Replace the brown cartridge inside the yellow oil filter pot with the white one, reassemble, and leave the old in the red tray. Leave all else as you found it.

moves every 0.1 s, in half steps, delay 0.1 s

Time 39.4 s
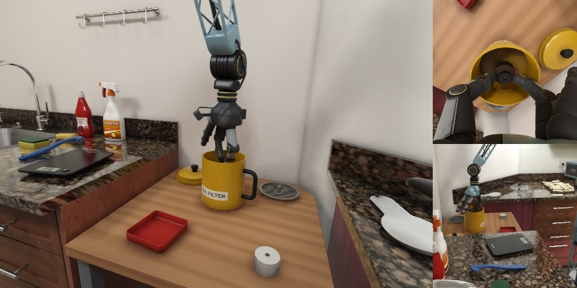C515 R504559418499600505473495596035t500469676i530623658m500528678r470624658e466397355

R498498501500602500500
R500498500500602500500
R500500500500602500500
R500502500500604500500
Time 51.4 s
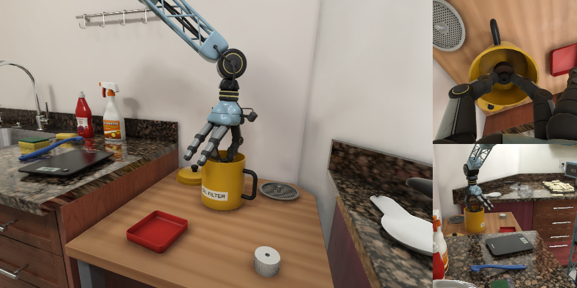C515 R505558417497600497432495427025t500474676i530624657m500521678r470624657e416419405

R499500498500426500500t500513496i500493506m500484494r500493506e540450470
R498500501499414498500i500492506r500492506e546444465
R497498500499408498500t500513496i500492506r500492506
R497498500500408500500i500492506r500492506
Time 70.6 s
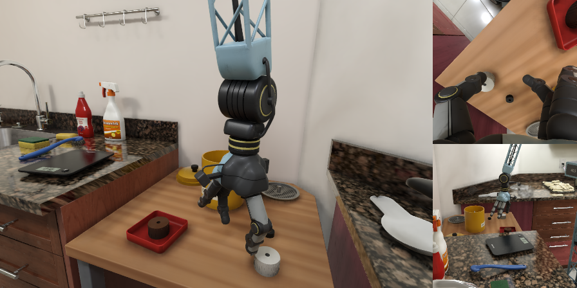C515 R513579354498600503451497587077t500449676i530617664m500549678r470625657e483403320

R552504481
R532502488
R513500497i500506495
hold
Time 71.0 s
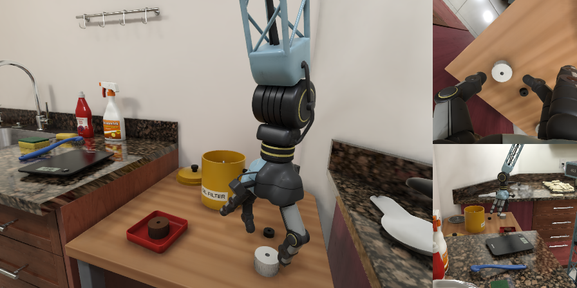C515 R526580349497600503448497586077t500449676i530615665m500549678r470625657e487408311

hold
Ri500505496
R500500500t500502500i500507494m500498500
R500506500t500505500m500495500
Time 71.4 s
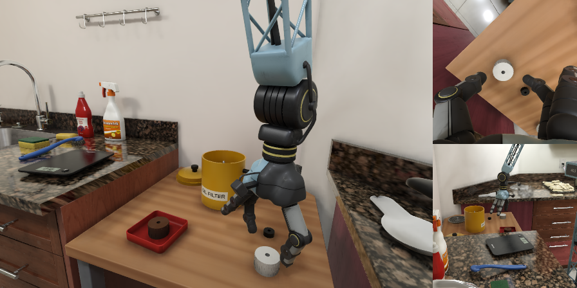C515 R526580349498600503448497586077t500449676i530618663m500549678r470625657e487408311

R499514498500498500500
R499522496t500505500m500495500
R499526496t500505500m500495500
R499522498t500505500m500495500
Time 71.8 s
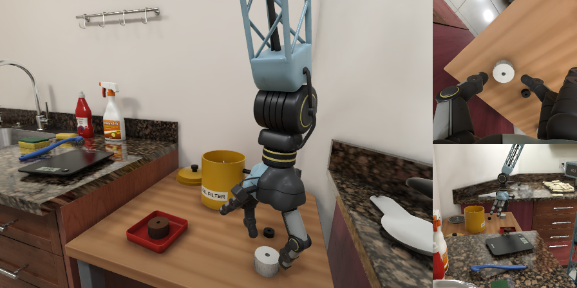C515 R526583349498600503448497585068t500453676i530625657m500544678r470625657e487411311

R500516500t500505500m500495500
R500508500t500505500m500495500
Rt500505500m500495500
Rt500505500m500496500
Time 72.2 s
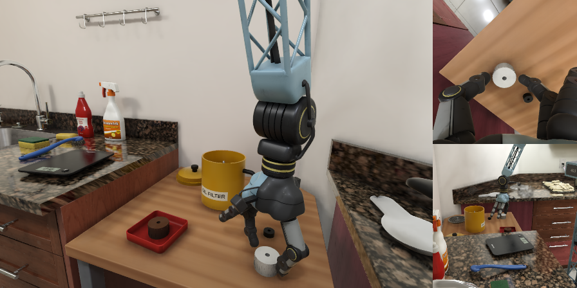C515 R526587349498600503448497585058t500458676i530625657m500539678r470625657e488414312

Rt500505500m500496500
Rt500505500m500496500
R500500500t500505500m500496500
Rt500501500m500496500
Rt500502500r500499501
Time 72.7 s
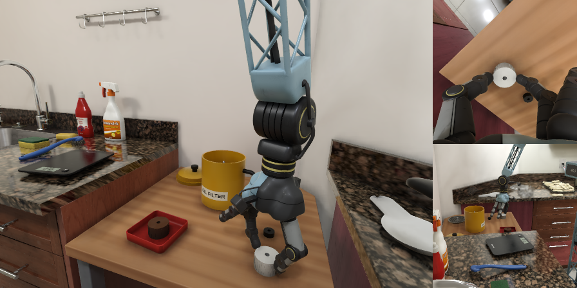C515 R526587349498600503448497585047t500464676i530625657m500534678r470625657e488414312

R500498500t500504499i500497502m500492498r500495504
R500488500t500508498i500493506m500488497r500493506
R498472501i500492507m500489497r500492506
R495446510500502500500t500509498i500492506m500489497r500492506
R492424521500504500500i500492506r500492506
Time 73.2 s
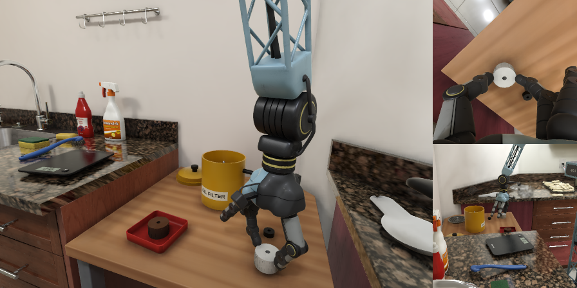C515 R526584349498600503448497585044t500464676i530619662m500532678r470618662e488412311

R486416542500508500500i500492506r500492505
R480416560500512500500i500492505m500488497r500492505
R477420571500514500500i500492505r500492505
R475424575498514501500i500496503r500492505
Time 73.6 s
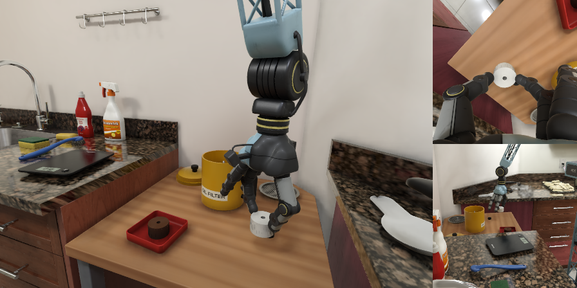C515 R523567357499600503453497588044t500465676i530610669m500532678r470609669e482396316

R475428578498516501500i500495503r500492505
R475436583500516500500i500496502r500491504
R471448592501518502500i500501499
R469458596501518502500
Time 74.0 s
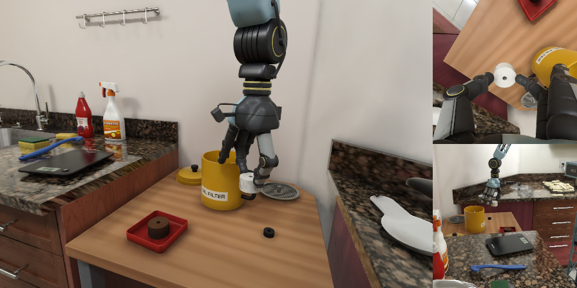C515 R518551374500600503464497593044t500465676i530601675m500532678r470599674e474384327

R468466600500518500500
R466472601500520500500
R468476603500520500500
R469480599500518500500
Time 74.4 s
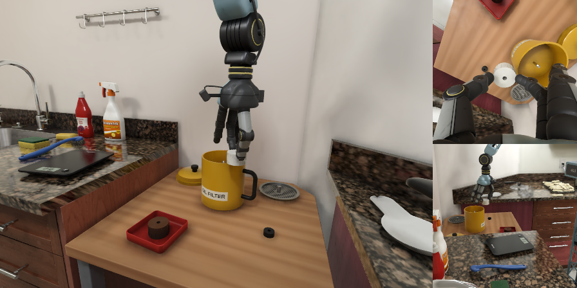C515 R511543396500600503478497597044t500465676i530602674m500532678r470595676e466381341

R473488587501516502500
R476502569501514502500
R486524544
R494544524502504499500
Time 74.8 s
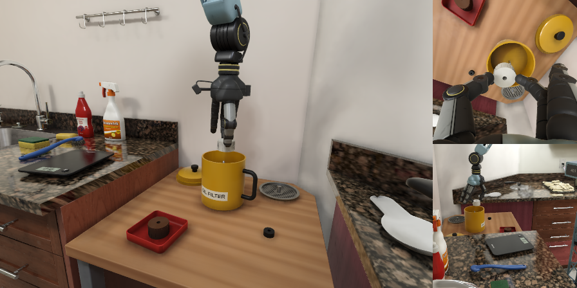C515 R504541415499600503491497600044t500465676i530603674m500532678r470595675e460382353

R498546507
R498532501
R499514498
R500502500
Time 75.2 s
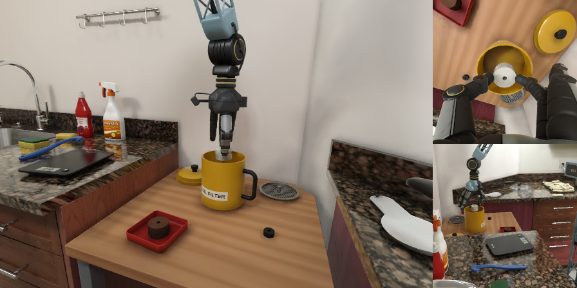C515 R504550418500600503493497600044t500465676i530603674m500532678r470595675e461389358

hold
hold
R500500500
R501504502
R501506502
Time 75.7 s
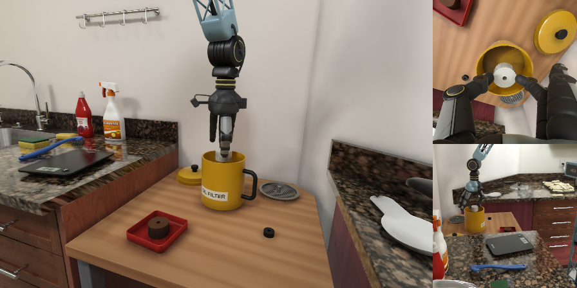C515 R504550418500600504492496600044t500465676i530603674m500532678r470595675e461390358

R501508502
R500510500
R499512498
R499512498
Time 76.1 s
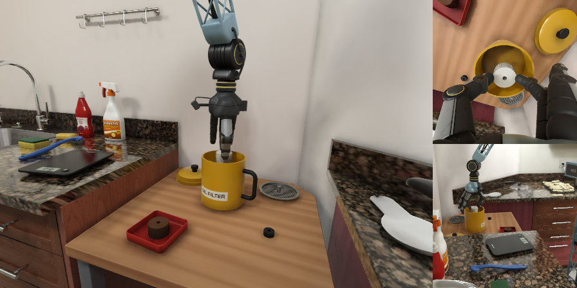C515 R504552418500600504492496600044t500465676i530603674m500532678r470595675e461391358

R500512500
R500510500
R500510500
R500510500
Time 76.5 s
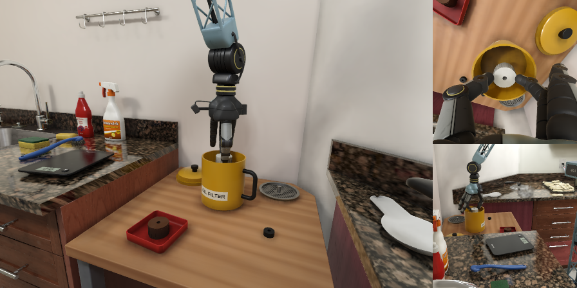C515 R504555418500600504492496600044t500465676i530603674m500532678r470595675e462393359

R500510500
R500510500
R499512498
R499512498
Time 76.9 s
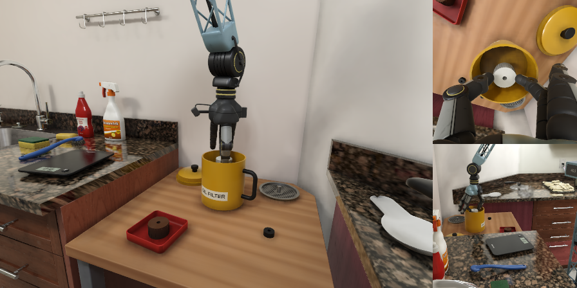C515 R504557418500600504492496600044t500465676i530603674m500532678r470595675e462395360

R500510500
R500510500
R500510500
R500510500
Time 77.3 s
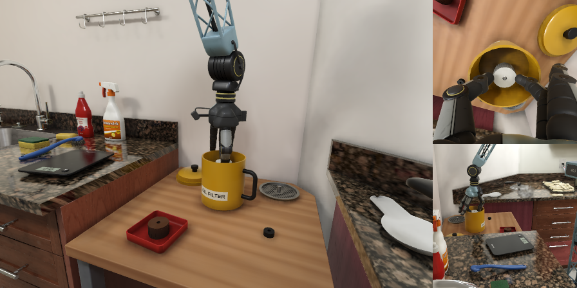C515 R504560418500600504492496600044t500465676i530603674m500532678r470595675e463397360

R500510500
R500510500
hold
hold
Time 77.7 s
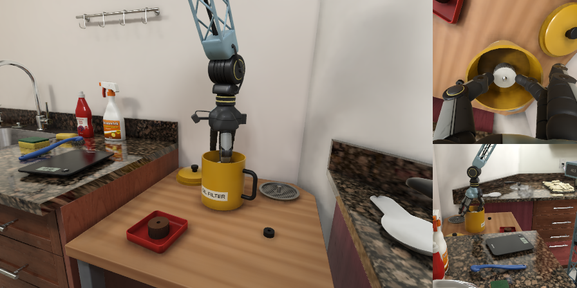C515 R504562418500600504492496600044t500465676i530603674m500532678r470595675e463399361

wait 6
Rt500505499i500503498m500493498
Rt500501500i500501500m500499500
Rt500499500m500501500
hold
Rt500499500m500501500
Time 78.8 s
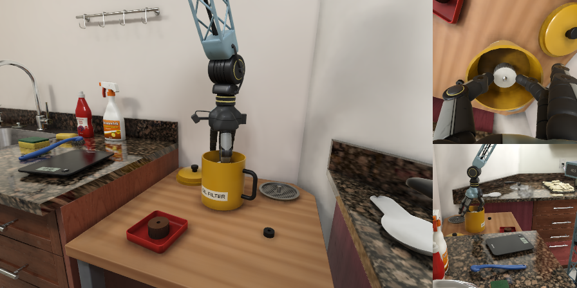C515 R504562418500600504492496600046t500464676i530603674m500534678r470595675e463399361

Rt500498500
Rt500497500i500503498m500503500r500505498
R499498498t500496500
R500488500t500498500i500502499m500502500
R500476500i500511493r500514492
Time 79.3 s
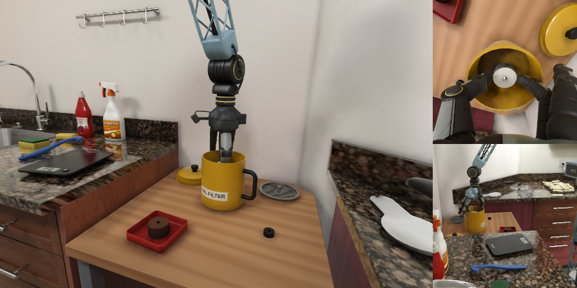C515 R504562418500600504492496600052t500461676i530605672m500537678r470599674e463398361

R498468501i500512491r500518489
R500462500i500508494r500519488
R500458500i500505496r500513490
R500456497i500512490r500508493
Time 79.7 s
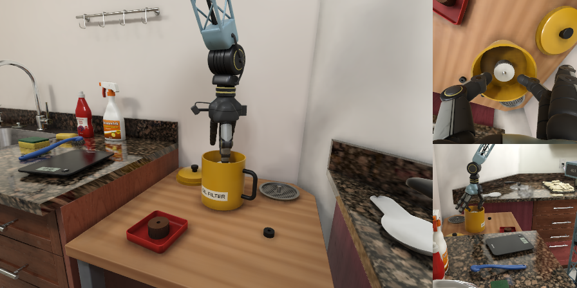C515 R504554418500600504492496600053t500461676i530613667m500537678r470618663e462393359

R503450492498504501500r500505496
R511450482498508501500
R525464465500516500500i500505496
R535484446498522501500i500505496
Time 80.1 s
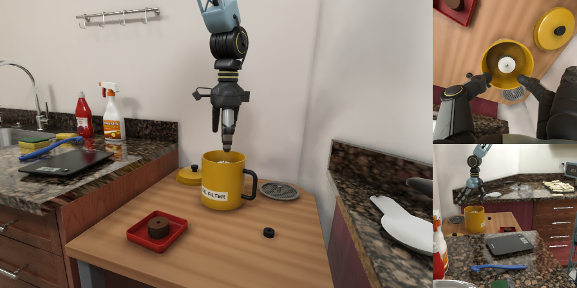C515 R506544415500600503497497600053t500461676i530621660m500537678r470625657e460386356

R547496429498528501500i500503497
R555500420498534501500
R557502416500536500500i500502498
R557510416500534500500
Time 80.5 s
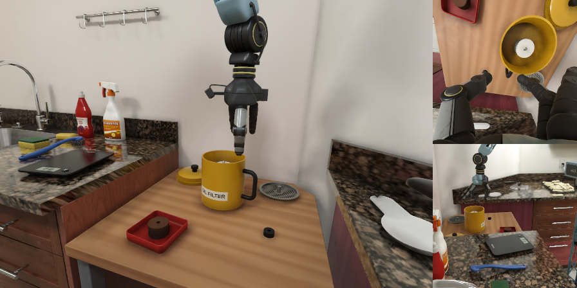C515 R517543400500600503520497598053t500461676i530622659m500537678r470624657e463383349

R551532421498532501500
R544558432497528500500
R536580447499522498500
R527592461499516498500
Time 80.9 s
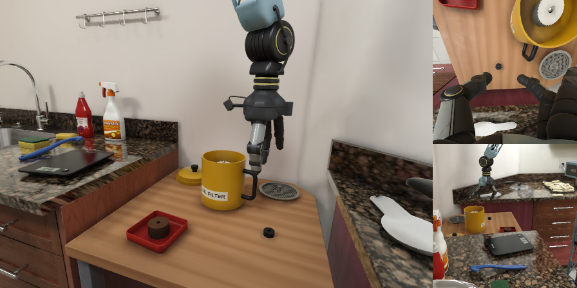C515 R527552383500600501542499591053t500461676i530623659m500537678r470624657e469388343

R521598469499512498500
R517600477502510499500
R513594481502508499500r500500499
R510582484500506497500
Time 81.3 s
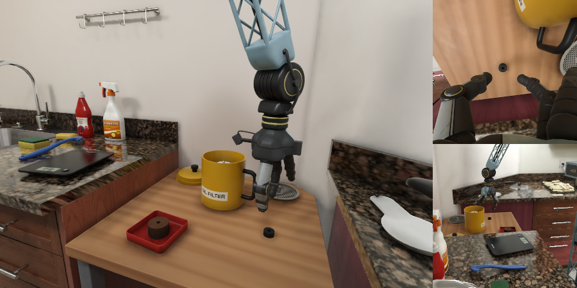C515 R532576376500600501551499586053t500461676i530623659m500537678r470624658e478410342

R506556489500504497500r500501499
R503534492
R502514496
hold
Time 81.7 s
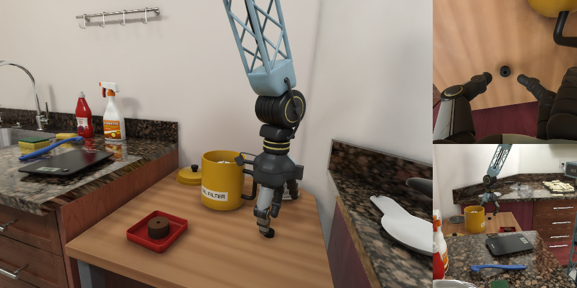C515 R533585375501600501553498585053t500461676i530623659m500537678r470625656e479417343

R500500500500502500500
hold
R500500500500500500500t500502500i500502498m500499500
R498506501t500505500m500495500
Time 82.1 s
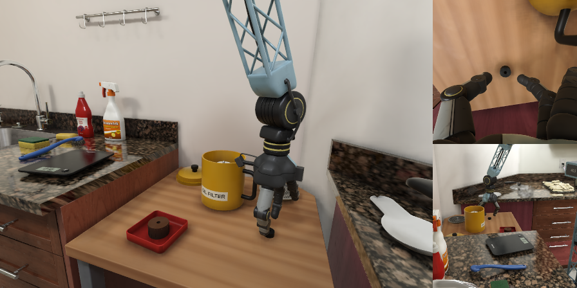C515 R533585375501600501553498585053t500461676i530623659m500537678r470625657e479418343

R498512501
R498520501t500505500i500502498m500495500
R501524502t500505500m500495500
R500522503t500505500m500495500
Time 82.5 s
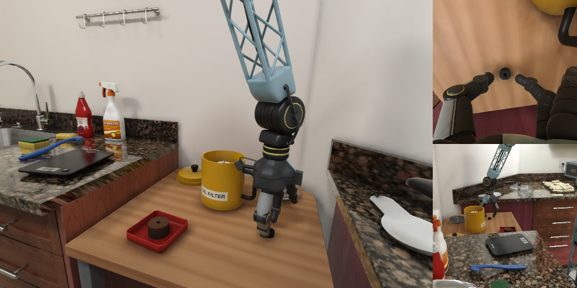C515 R533589375501600501553499585043t500466676i530622659m500532678r470625657e480420343

R498516501t500505500m500496500
R500508500t500505500m500496500
Rt500505500m500496500
Rt500505500m500496500
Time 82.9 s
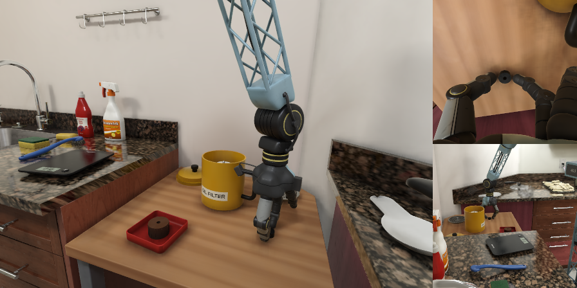C515 R533592375501600501553498585032t500471676i530622660m500527678r470625657e480424344

Rt500504500m500496500
Rt500504500m500496500
Rt500504500m500496500
Rt500501499m500498499r500499501
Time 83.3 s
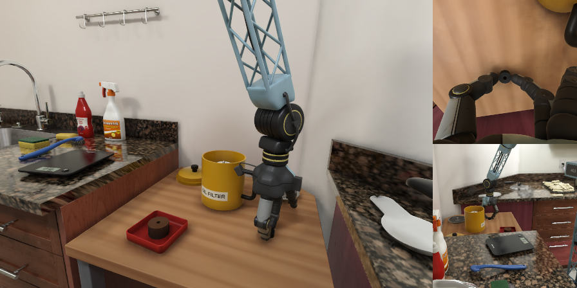C515 R533592375501600501553498585025t500475676i530622660m500523678r470625657e480423344

Rt500503499i500501499m500494498r500496503
R500498500t500506498i500497503m500489496r500493506
R499488498i500493506r500493506
R497472500t500508498i500491507m500489497r500492506
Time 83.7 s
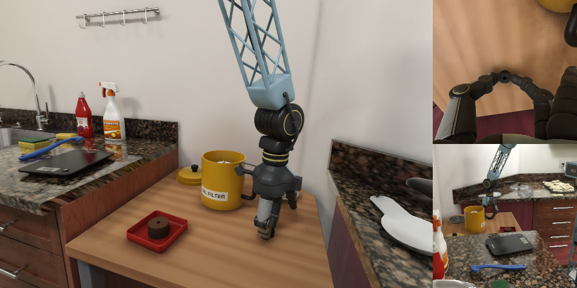C515 R533591375501600501553498585023t500476676i530620662m500522677r470620661e480423344

R498448501500498500500i500491506r500492506
R498426504500494500500i500493505r500492506
R495406507500488500500i500494504r500492505
R491398511498482501500i500493504m500489496r500492505
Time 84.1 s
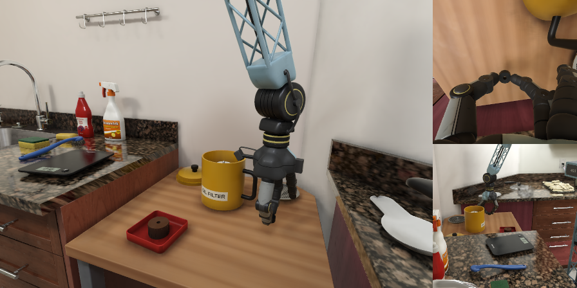C515 R533576376502600502549498587022t500476676i530609669m500522678r470610668e478409342

R488394516498476501500i500495503r500492505
R486398523498468501500i500496502r500492505
R479406531498454501500t500508497i500496502r500492504
R475418538497440503500r500496502
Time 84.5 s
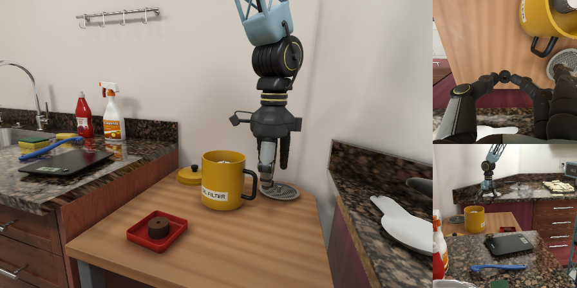C515 R530556380501600501530498595022t500476676i530604672m500521678r470602673e473395340

R470438542497432503500i500496502r500497501
R470460545500430503500i500496502r500497501
R470478548500430503500e504496486
R470488548500430503500
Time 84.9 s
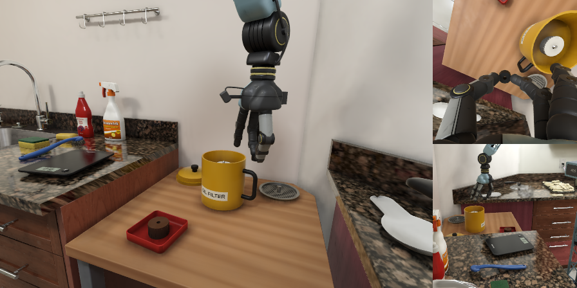C515 R524544389499600501479499598022t500477675i530599675m500521678r470596676e470385338

R470494545500430503500i500498501r500499501
R470496545501430502500
R469498546501430502500
R469500546501430502500
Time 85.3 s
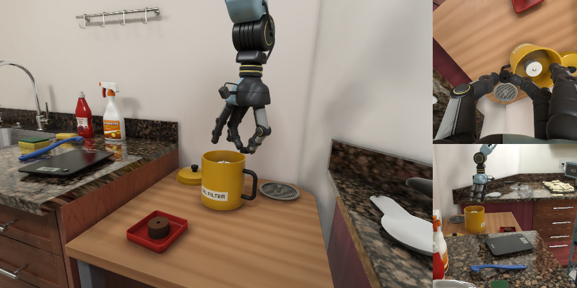C515 R517542399498600500431498573022t500477675i530597676m500522678r470595676e472387336

R470502548501432502500
R470502545501432502500
R470502545501430502500
R469504543501430502500
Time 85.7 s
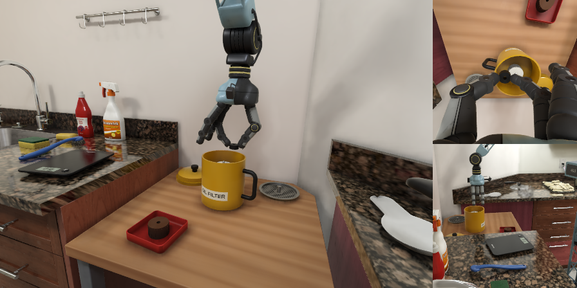C515 R510543409497600499404497528022t500477675i530597676m500522678r470595677e473391337

R472510541503438503500
R476518534503450503500
R487538522501468502500
R492552512502482499500e512544511
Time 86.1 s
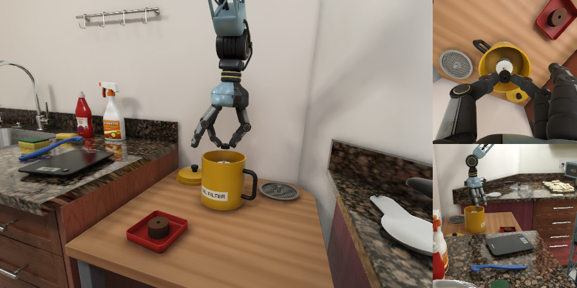C515 R505546417495600499401495484021t500477675i530597676m500522678r470595677e475397339

R495546504502492499500
R499530498500498500500
R500514500
hold
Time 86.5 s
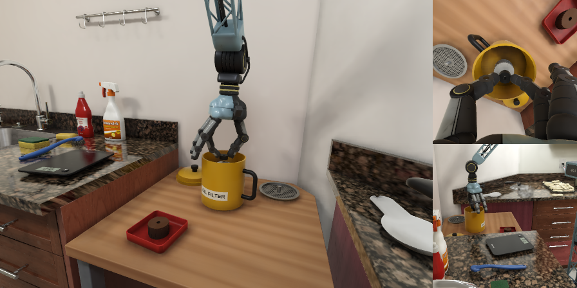C515 R504555418495600499402495479021t500477675i530597676m500522678r470595677e477405341

hold
hold
hold
hold
R500502500
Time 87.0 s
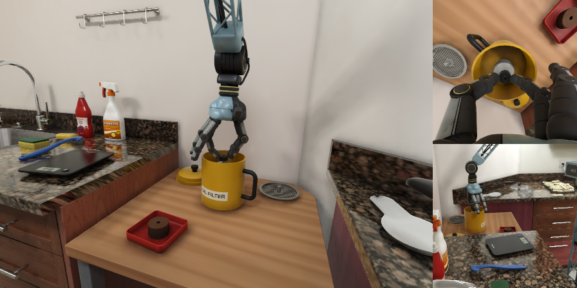C515 R504555418495600499402495479021t500477675i530597676m500522678r470595677e477405341

R500504497
R500508497
R502510499
R500510500
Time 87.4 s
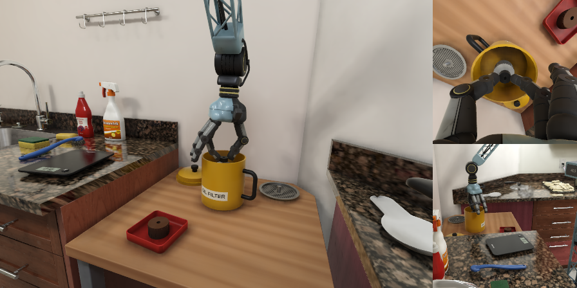C515 R504556418495600499402495479021t500477675i530597676m500522678r470595677e477405342

R500508500
R500506500
hold
hold
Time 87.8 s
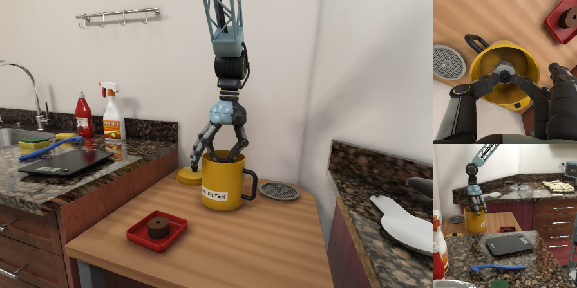C515 R504558418495600499402495479022t500477675i530597676m500522678r470595677e477407342

R500502500500518500500
R500502500500542500500
R499500498500566500500
R499500498500586500500
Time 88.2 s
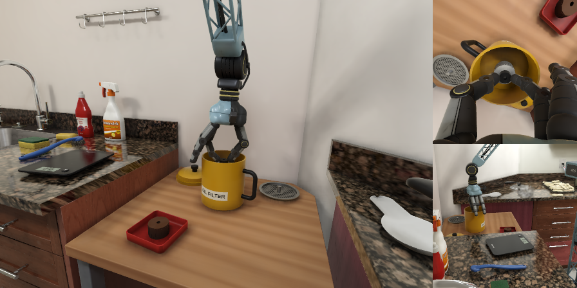C515 R504558418495600500400495500022t500477675i530597676m500522678r470595677e476406343

R497500500500594500500
R498500501500594500500
R498500501500596500500
R498500501502596499500
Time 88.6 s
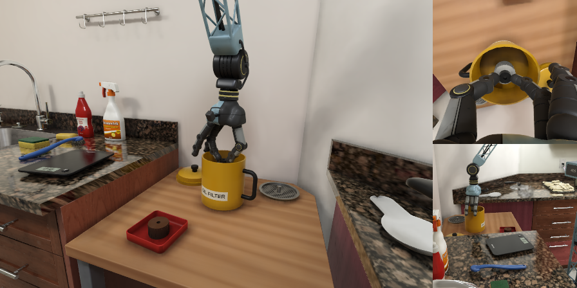C515 R504558418496600503425495566022t500477675i530597676m500522678r470595677e471401349

R498500501502598499500
R498500501500602500500
R498500501500602500500
R498500501500602500500
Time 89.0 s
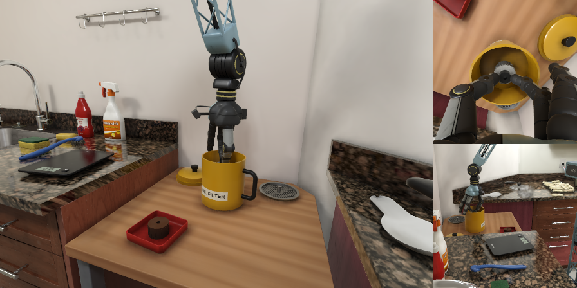C515 R504558418500600504491496600022t500477675i530597676m500522678r470595677e464396358

R498500501500604500500
R498500501500604500500
R498500501500602500500
R498500501500602500500
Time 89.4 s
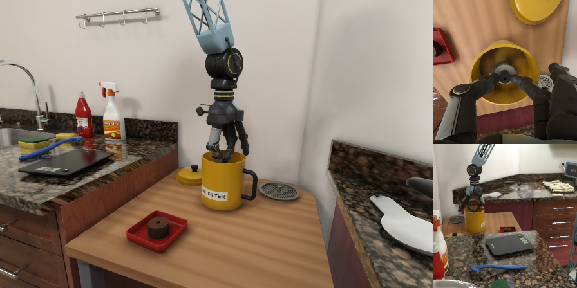C515 R504558418503600503565496576021t500477675i530597676m500522678r470595677e454394369

R498500501500604500500
R498500501500604500500
R498500501500602500500
R498500501500600500500
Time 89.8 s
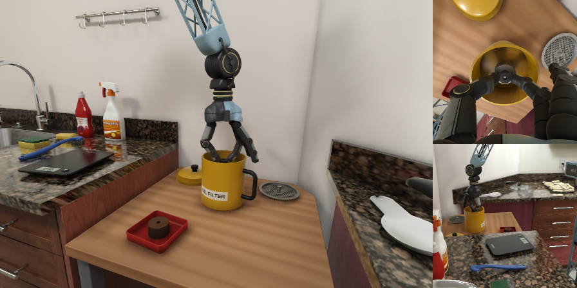C515 R504558418504600500600496507021t500477675i530597676m500522678r470595677e444395380

R498500501499600498500
R498500501499600498500e459520538
R497500500500598500500
R497500500500598500500
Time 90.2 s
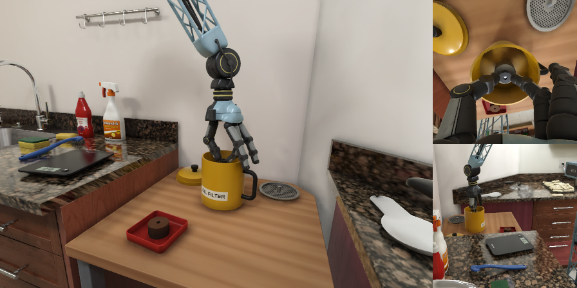C515 R504558418504600497576495436021t500478675i530597676m500522678r470595677e435399389

R498500501500596500500
R497500500500594500500
R497500500500592500500
R497500500500590500500e470532529
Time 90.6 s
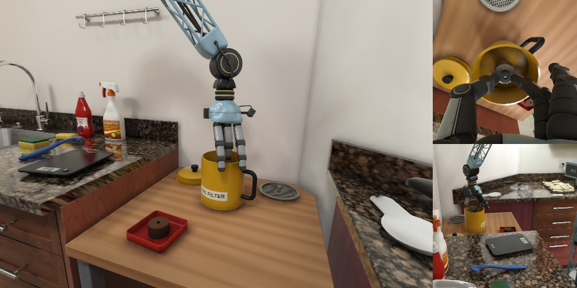C515 R504558418500600495505495400021t500478675i530597676m500522678r470595677e427406397

R497500500500566500500
R497500500500528500500
hold
hold
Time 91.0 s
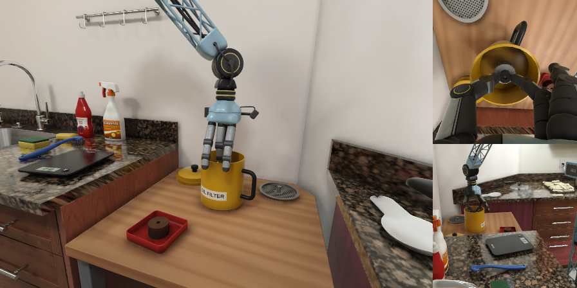C515 R504558418499600495475495403021t500478675i530597676m500522678r470595677e423409399

Rt500504499m500491497
Rt500501500m500497500
Rt500499500m500501500
hold
R500500500500494500500t500499500m500501500
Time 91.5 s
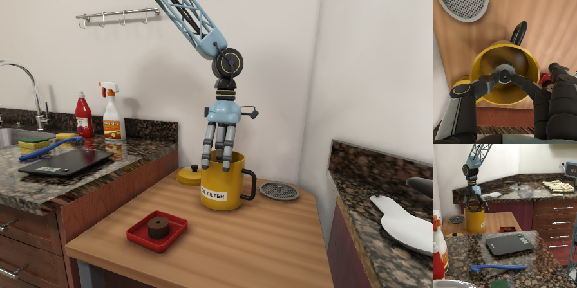C515 R504558418499600495476495403024t500476676i530597676m500523678r470595677e424409399

R500500500500484500500t500499500m500501500
R499500498500464500500t500496500m500503500
R499500498500446500500m500505500
R499500498500426500500t500496500i500507497m500503500r500507496
